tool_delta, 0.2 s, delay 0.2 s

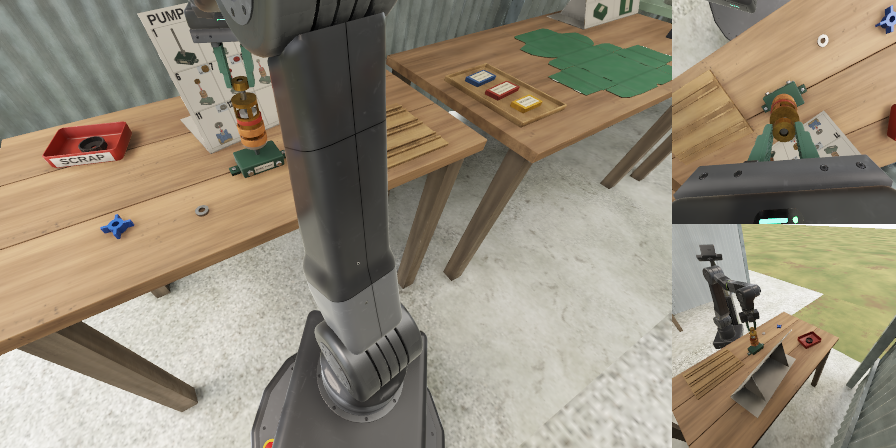R -181 280 576, 0 100 1, -99 0 -11, 31. Base. Head 11 51. Camera 1303, 0 78 63, 100 0 0

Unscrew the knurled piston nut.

R500499501499500387469 B500500500
